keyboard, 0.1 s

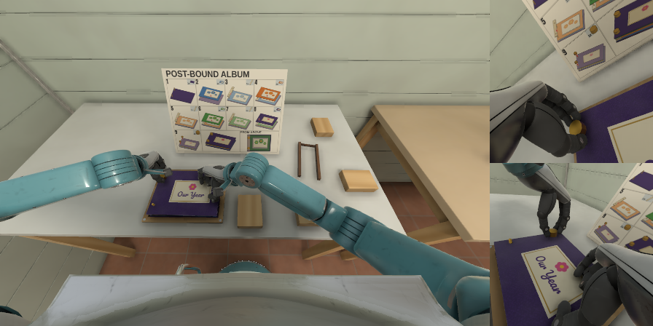R -132 497 241, -41 86 -29, -57 0 82, 29, tips 16 16 107, 16 77 107, 7 44 74. L -284 477 292, 0 100 0, 31 0 -95, 22, tips 15 -28 124, 24 -64 125, 6 -65 125. Base. Head 0 54. Camera 1362, 0 81 58, 100 0 0

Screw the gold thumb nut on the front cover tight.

L> f1 s1 e10 x17 thumb 0 -2 -1 index 0 1 0 middle -1 -4 0
